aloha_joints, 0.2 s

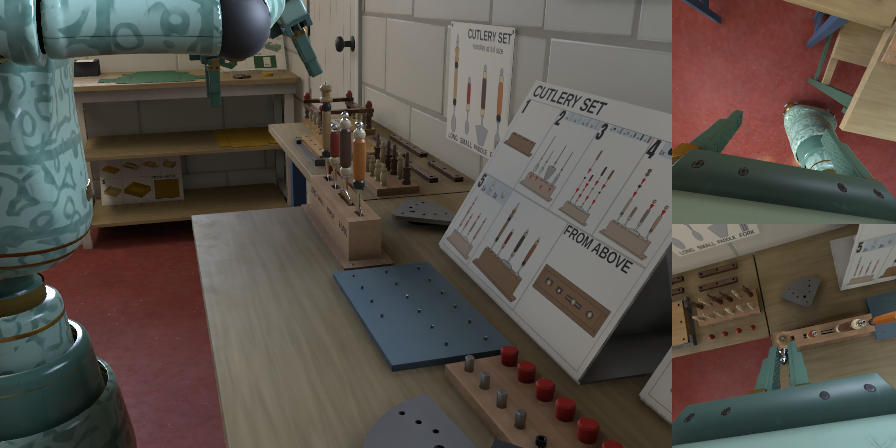R joints 94 0 -68 84 106 -133 -58, 546 46 272, 43 0 -91, 0 -100 1, 12. L joints 92 73 -77 127 -128 118 -166, 388 318 190, 0 0 -100, 0 -100 0, 110. Torso joints 298. Base. Camera 295 -1134 402, 22 92 -33, 97 -24 -1
[1.598, 1.269, -1.349, 2.210, -2.235, 2.064, -2.898, 1.00, 1.643, 0.007, -1.194, 1.465, 1.849, -2.327, -1.012, 0.11, 0.298, 0.000, 0.000, 0.000]

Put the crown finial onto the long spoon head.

[1.598, 1.269, -1.349, 2.210, -2.236, 2.064, -2.898, 1.00, 1.635, 0.003, -1.188, 1.447, 1.829, -2.319, -1.035, 0.00, 0.298, 0.000, 0.000, 0.000]
